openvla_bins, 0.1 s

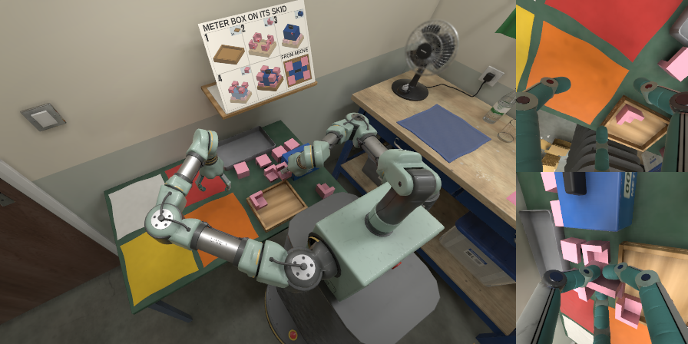R 136 -14 1064, -24 16 96, -8 98 -19, 10, tips 0 -11 145, 9 4 144, -16 9 147. L -169 44 976, 1 59 81, 1 -81 59, 89, tips 0 53 146, 46 -26 147, -45 -26 147. Base. Camera 993, 0 -59 -81

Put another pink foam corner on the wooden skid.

130 136 131 128 128 127 0 128 128 128 128 128 128 128 128 128 128 128 128 128 128 128 161 128 128 128 128 128 128 128 128 128 128 128 128
